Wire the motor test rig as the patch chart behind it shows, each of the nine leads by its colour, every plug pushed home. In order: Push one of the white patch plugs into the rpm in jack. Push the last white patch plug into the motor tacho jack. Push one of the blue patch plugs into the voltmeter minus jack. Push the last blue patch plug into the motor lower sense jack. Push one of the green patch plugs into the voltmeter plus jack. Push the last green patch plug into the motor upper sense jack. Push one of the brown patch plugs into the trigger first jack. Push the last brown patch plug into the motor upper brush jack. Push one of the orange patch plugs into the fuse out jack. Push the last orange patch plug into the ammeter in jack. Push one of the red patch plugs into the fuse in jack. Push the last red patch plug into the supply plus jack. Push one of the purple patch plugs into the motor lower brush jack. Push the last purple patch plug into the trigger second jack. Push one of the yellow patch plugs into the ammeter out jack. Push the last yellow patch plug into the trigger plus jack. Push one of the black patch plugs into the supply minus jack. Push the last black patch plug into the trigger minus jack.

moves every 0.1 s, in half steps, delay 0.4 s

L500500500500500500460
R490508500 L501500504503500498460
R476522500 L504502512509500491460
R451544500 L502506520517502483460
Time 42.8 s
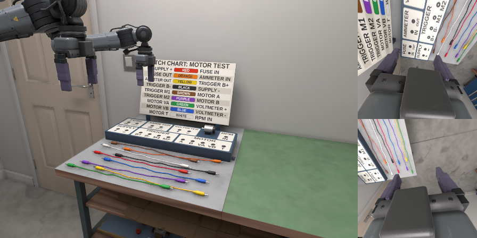C520 R428535417500600500465500406094e342504412 L461554524500600500465500406094e371512528

R426562503 L500506524524504475460
R404570510 L492512520528508470460
R391568516500500497500 L483516507527514469468
R391560519 L467522494522518472500
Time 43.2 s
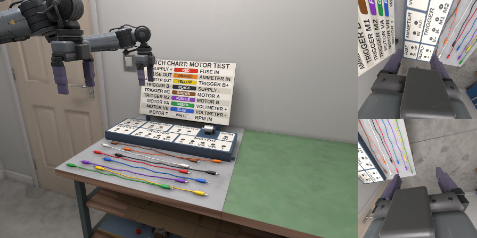C520 R425538417500600500465500406094e339506412 L461554526505600505465506406070e370512530

R400546522503498500500 L450528482516522474500
R422530519 L433536472511526477500
R446518514 L415542467507528483500
R470510507 L394546465501528487500
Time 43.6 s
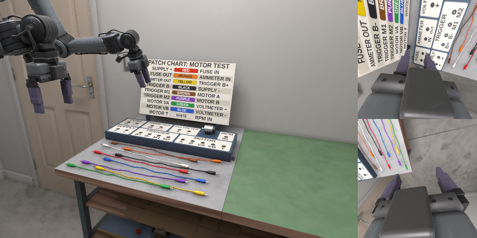C520 R403553420501600500465501406094e318515411 L459557529528593524462533413033e361513546

L376548463496528491500
L355548469493528497500
R501500502 L336544477491528504500
L317536485487526509500
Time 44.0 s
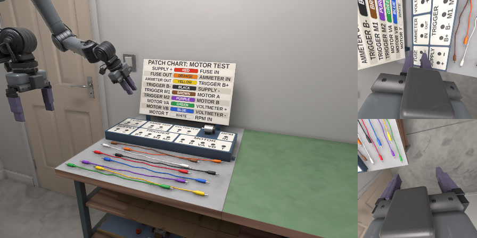C520 R388559423501600501466502406094e300518410 L442565523547585523453546425022e352507568

L304526495485522513500
R500500500502498499500 L310512506484516516500
L327500513486512518500
R502500499500500500500 L366494515489508515500
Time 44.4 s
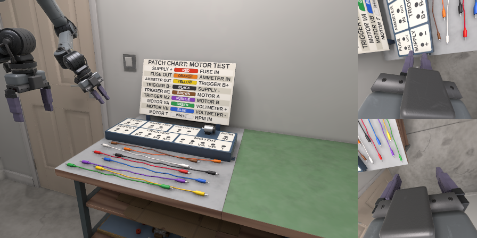C520 R387559424501600501466502406094e298518410 L408575517551586507438542434022e348496585

L409492513492504513500
R502498499 L451494508496502508500
L482498503
hold
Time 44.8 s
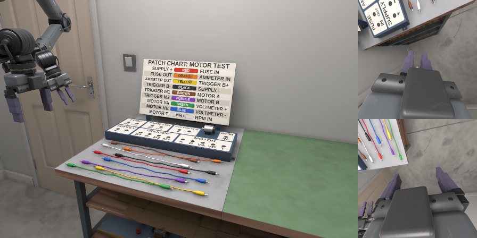C520 R387559424501600502467502406094e298518410 L368577518540591492426527438022e337485595

L502500499
hold
B501499501
B504498503
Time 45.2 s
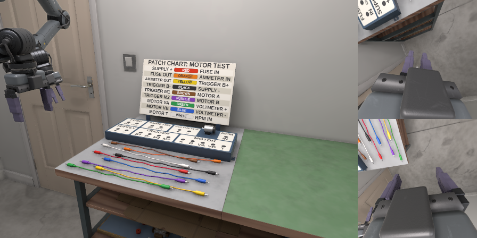C520 R387559423501600502467502406094e298518410 L359576519536593489424522438022e334480599

B508496506
B512494509
B515492512
B519489515
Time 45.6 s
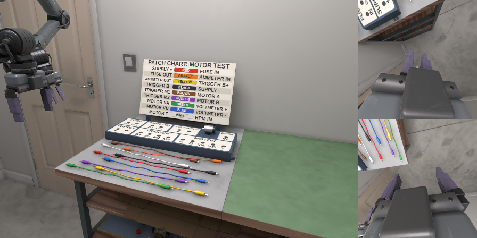C520 R387559423501600502467502406094e298518410 L359576519536593489424522438022e334480598

B523487519
B527486522
B530485524
B533483526
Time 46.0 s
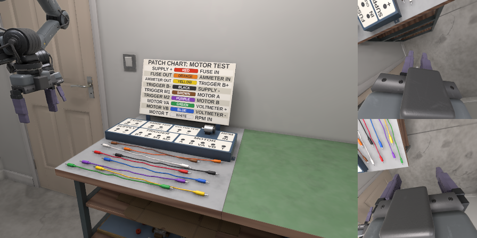C520 R393559421501600502470502405094e304518406 L362576516536593490426522436022e335480595

B536481529
B540479532
B543477534
B546476536
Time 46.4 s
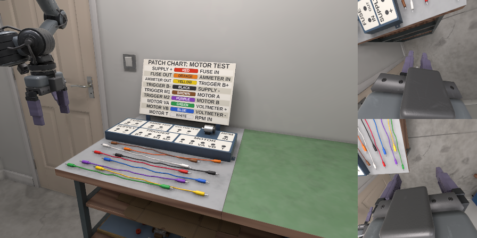C520 R406559417501600502476502403094e317518396 L368576510537593493431522431022e336480587

B548475538
B551474540
B554473542
B556472544
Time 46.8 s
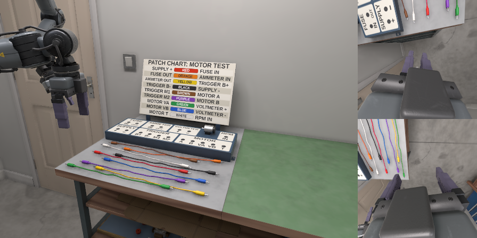C520 R425559412501600502486502401094e338518383 L378576500537593497438522424022e338480575

B558471546
B560470547
B561470549
B562469550
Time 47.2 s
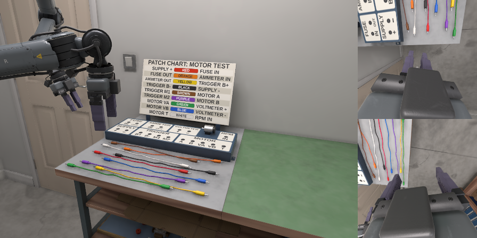C520 R451559409501600502499502400094e367518369 L393576490537593501448522417022e343480560

B564468550
B565468550
B565468551
B566467552
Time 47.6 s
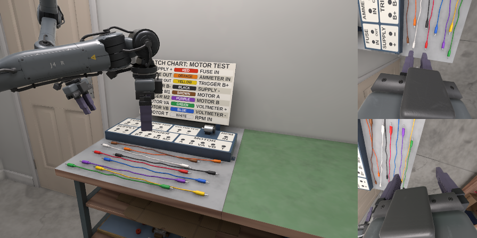C520 R480559410500600502514502401094e402518358 L410576482537593507461522410022e351480543

B566467552
B566467552
B566468552
B566468552
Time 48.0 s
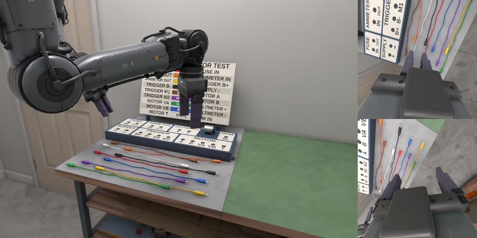C520 R511559415500600502529502404094e442518351 L431576475535593512476522405022e362480526

B565468551
B563468550
B562469549
B561469548
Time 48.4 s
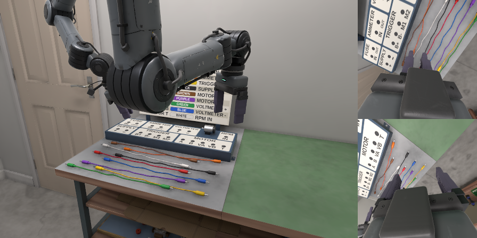C520 R541559425500600502544502410094e483518352 L452576472533593518492522403022e377480511

B560470547
B558471546
B556472544
B553473542
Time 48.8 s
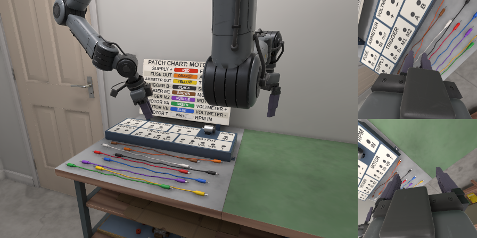C520 R568559440499600502558502418094e523518358 L473576472529593523507522403022e392480499

B551474541
B549475539
B546477536
B543478534
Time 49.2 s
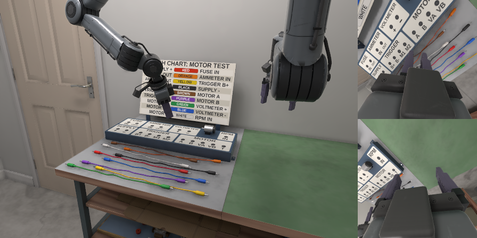C520 R590559456499600502569502427094e558518369 L492576475526593527520522405022e409480490

B540479532
B536481529
B533483526
B530484524
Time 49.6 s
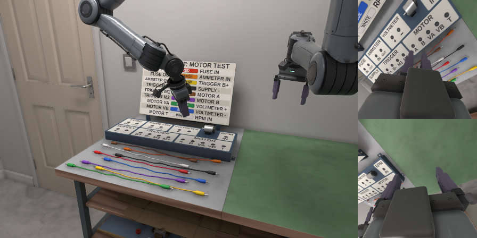C520 R607559472499600502577502436094e586518383 L507576479523593530532522408022e423480485

B527486522
B523488519
B519489515
B515491512
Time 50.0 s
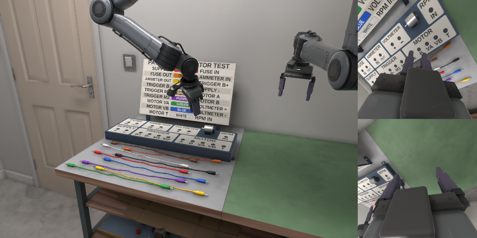C520 R618559486499600502582502443094e605518395 L518576484520593531539522411022e434481482

B512494509
B508496506
B504498503
hold
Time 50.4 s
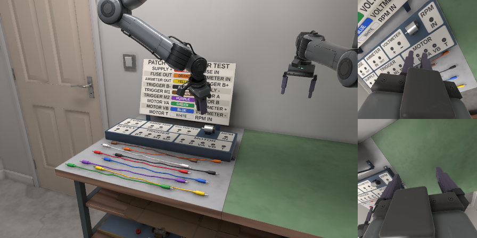C520 R624559494498600501585502447094e618518404 L525576487518593533544522413022e441481480

hold
hold
hold
L484490494
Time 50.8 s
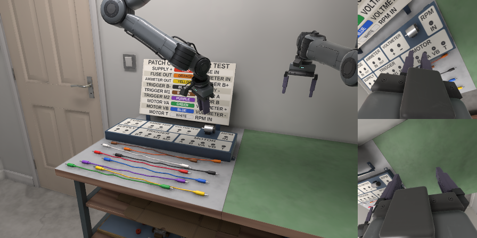C520 R626559497498600501586502449094e622518407 L527576488518593533546522414022e444481480

L463480490498502504500
L431478486490510514500
L402482486485516523500
L380494490481522528500
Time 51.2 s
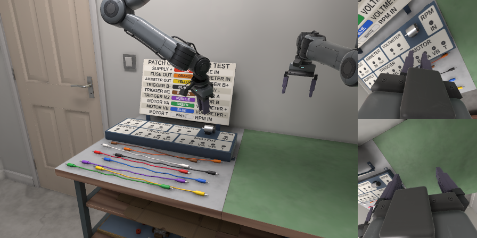C520 R626559497498600502586502449094e622518407 L526575488518593533546522414022e444481480

L371508494482524533500
L367518499482524537500
L369526503482526537500
L370534507485526538500
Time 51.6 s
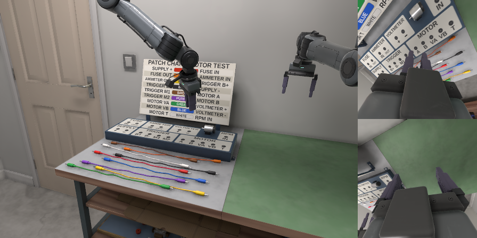C520 R626559497498600502586502449094e622518407 L509571485508597524535519408022e439468489

L373540507489526540500
L375546508492526540500
L378550508493526539500
L381552509496528540500
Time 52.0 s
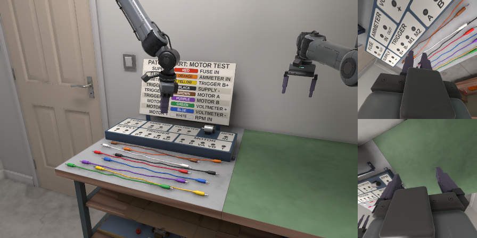C520 R626559497498600502586502449094e622518407 L480576485485598512512514402022e439451505

L387556510499530540500
L394562510501530539500
L401568509503528539500
L418568509506526535500
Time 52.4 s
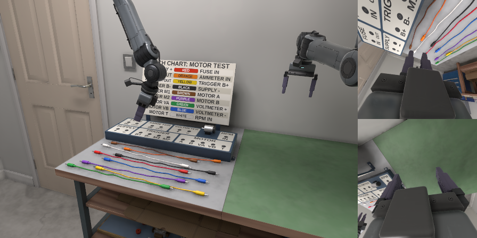C520 R626559497498600502586502449094e622518407 L452586487459590512488508401022e439455503

L441564507505522528500
L467552506504514517500
L485538503
L496522501
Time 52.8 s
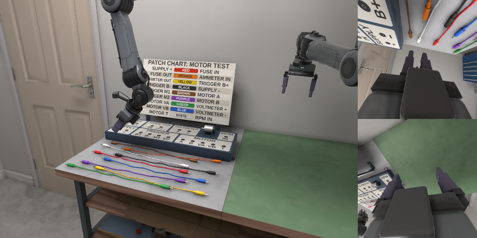C520 R626559497498600501586502449094e622518407 L428600489438574524466502406022e441470494

hold
hold
hold
L478520513500502500500
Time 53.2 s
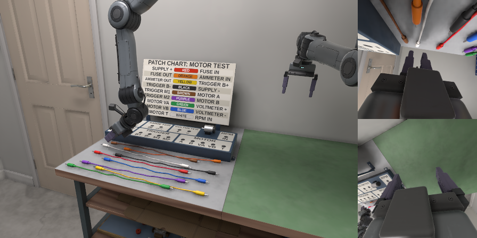C520 R626559497498600501586502449094e622518407 L421610490433567531458500409022e448484487

L459536525
L471534518
L492524506
L500516500
L500510500
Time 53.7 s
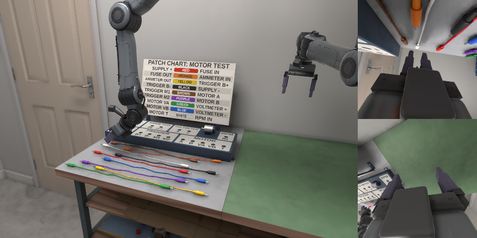C520 R626559497498600502586502449094e622518407 L419612491433567532457500410022e450486486

L500506500
hold
hold
L500500500500500500478
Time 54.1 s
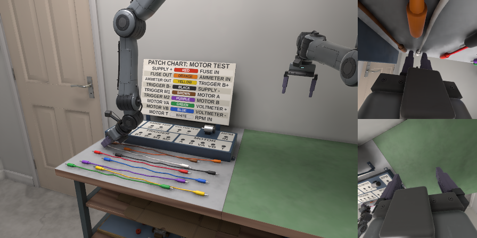C520 R626559497498600501586502449094e622518407 L415618494433567532457500410022e454491483

hold
hold
hold
hold
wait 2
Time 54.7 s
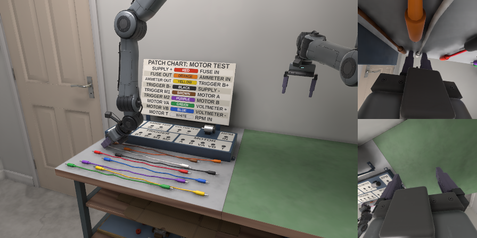C520 R626559497498600502586502449094e622518407 L415619494433567532457500410022e454492483

hold
L504482499
L510462497499498498500
L524450495495486486500
L545444495491474477500
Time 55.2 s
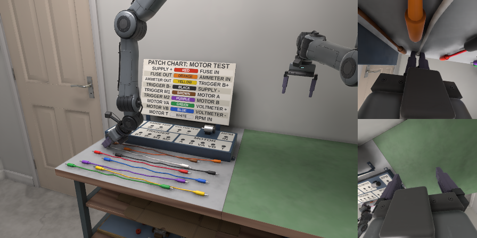C520 R626559497498600502586502449094e622518407 L415619494433567532457500410011e454492483

L568446496489468471500e456414541
L587452494490466465500
L597458492492464464500
L601464490494464465500
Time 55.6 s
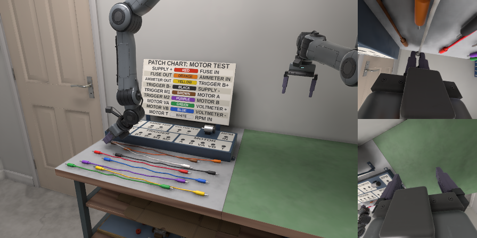C520 R626559497498600502586502449094e622518407 L418612493435570528461500408011e448484487

L603472490496464463500
L608476489499464464500
L612478491502464464500
L613482490503464463500
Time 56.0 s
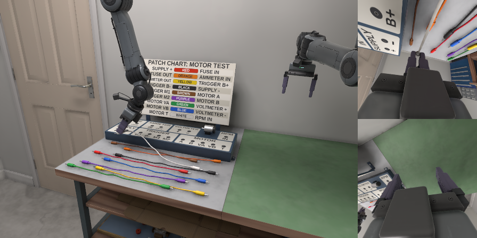C520 R626559497498600502586502449094e622518407 L436600492449586508485501401011e440467495

L613486493506464464500
L616488494509466464500
L616490494513466466500
L614494495514466468500
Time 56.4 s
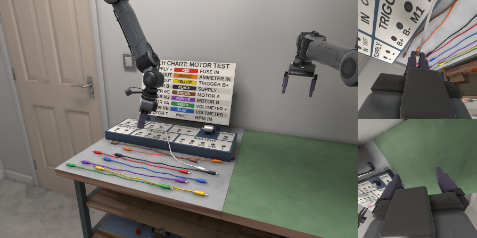C520 R626559497498600502586502449094e622518407 L460595490474596497512501401011e439459500

L616496498517466468500
L618498500520466469500
L615500499521466470500
L614504502522466472500
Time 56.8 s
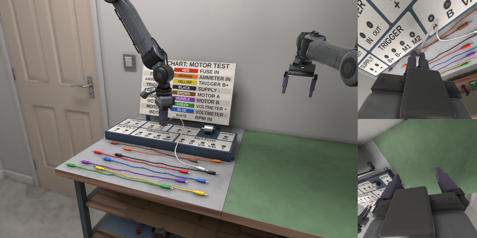C520 R626559497498600502586502449094e622518407 L486592488501600501539500408011e438460497

L615508506523466474500
L612510509525466477500e559590404
L610514513527466479500
L606520518528468480500
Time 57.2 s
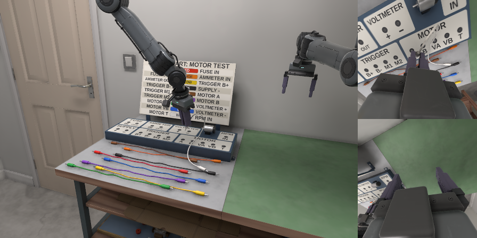C520 R626559497498600501586502449094e622518407 L511591488522596517562500421011e439471483

L592528523526472484500
L575530525519478489500
L550526526511488495500
L528520522
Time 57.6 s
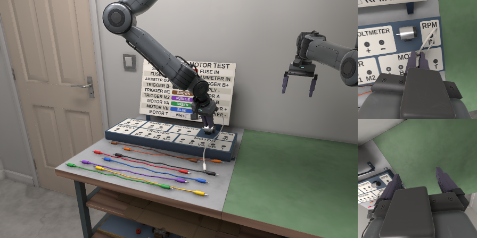C520 R626559497498600501586502449094e622518407 L536593491531586541580500440011e452490463

L509512513
hold
hold
hold
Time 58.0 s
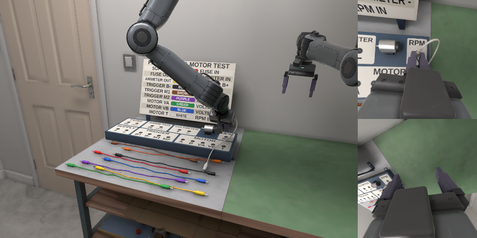C520 R626559497499600501586502449094e622518407 L553599496530575558589500454011e470504452

hold
hold
hold
L500506500
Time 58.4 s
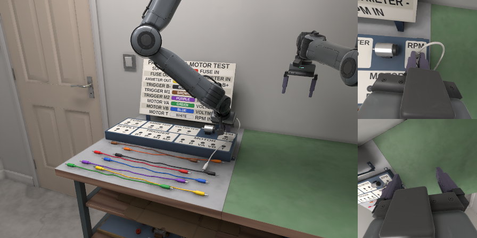C520 R626559497498600502586502449094e622518407 L554601498530575559589500454011e472505452

L499512498
L500512500502500499500
L500510500
L500510500
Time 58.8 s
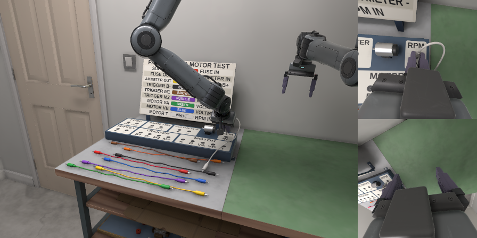C520 R626559497498600502586502449094e622518407 L554601498530576558589500454011e472505452

L500510500498500501500
hold
L499504498
hold
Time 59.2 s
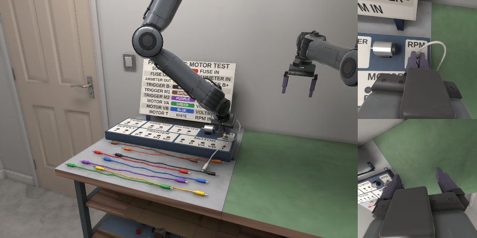C520 R626559497498600502586502449094e622518407 L554603498530575559589500454011e473506452

hold
L500510497
L499516496498502501500
L498520494497502502500
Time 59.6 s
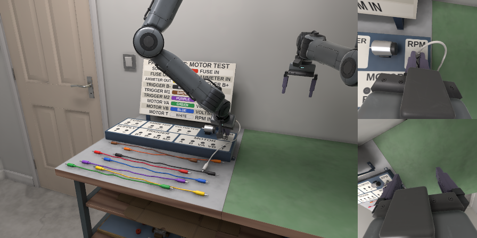C520 R626559497498600502586502449094e622518407 L554604498530575559589500454011e474506452

L495526493495500503500
L497524492495500503500
L496522491493502505500
hold
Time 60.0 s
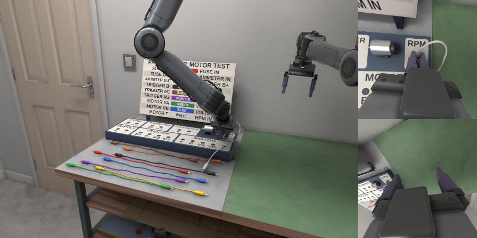C520 R626559497498600502586502449094e622518407 L554606498530575559589501454011e475506452

hold
hold
hold
L498510497495500503500
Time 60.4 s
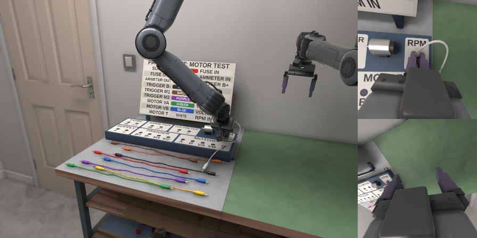C520 R626559497498600502586502449094e622518407 L554607498530575560589501454011e476507452

L500500500497500500500
L501498502
L501498502500500500500
hold
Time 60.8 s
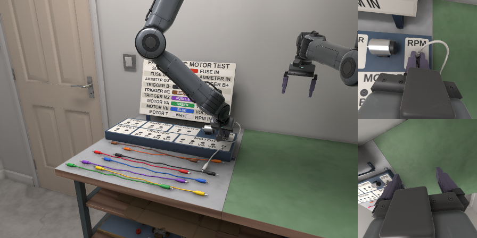C520 R626559497498600502586502449094e622518407 L554607498530575559589501454011e475507452

hold
L501498502500500500511
hold
hold
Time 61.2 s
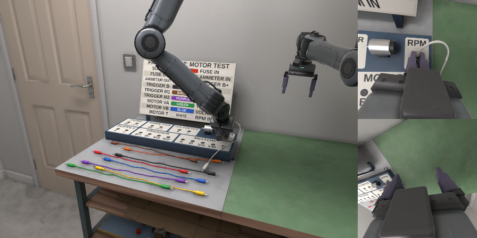C520 R626559497498600502586502449094e622518407 L554607498530575559589500454011e475507452

L500498500
L495498489
L486496473
L473494448e480486482
L459490421e475478471
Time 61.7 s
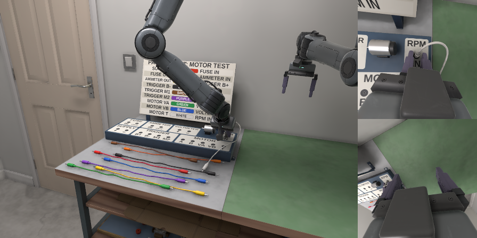C520 R626559497498600502586502449094e622518407 L554606498530575559589500454022e475507452

L447490402
L444494390
L441498387
L440500385
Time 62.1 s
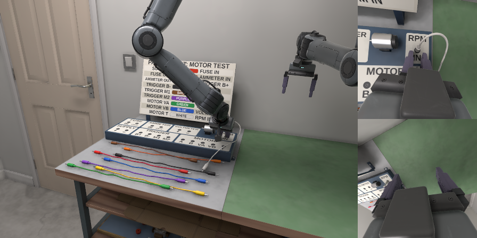C520 R626559497498600502586502449094e622518407 L551605492530575559589500454022e473505450

L441498390497500502500
L444496395487500507500e483470470
L454494415475502513500
L465492441461502521500
